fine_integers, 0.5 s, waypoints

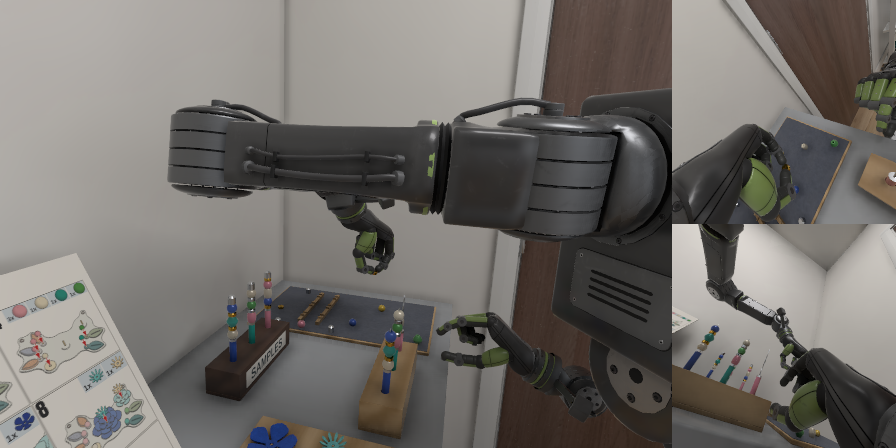R 315 137 60, 41 87 -26, 27 16 95, 15, tips 15 26 125, 15 68 125, 7 43 74, -10 40 66, -22 39 60. L 458 227 138, 0 1 -100, -53 85 1, 1, tips 18 -34 106, 19 -57 108, 6 -44 64, -10 -42 58, -22 -41 52. Base. Camera -271 478 404, 95 -23 -21, -22 -97 3
31532,13731,6016,7221,22615,18048,1479,1464,2576,12467,1524,6775,12549,663,4336,7401,-995,3981,6592,-2151,3929,5963,45842,22672,13822,-8565,30195,132,138,1800,-3417,10611,1895,-5663,10811,630,-4448,6419,-1041,-4186,5765,-2176,-4122,5219,0,0,0

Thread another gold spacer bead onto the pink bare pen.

31536,13705,6017,7371,22544,17975,1462,1467,2568,12468,1514,6846,12603,625,4368,7489,-1001,3980,6599,-2070,3855,5983,41144,22261,15344,-2958,31294,54,52,1844,-3700,10471,1959,-5244,10594,631,-4456,6420,-1058,-4203,5754,-2111,-4043,5267,11,24,-5
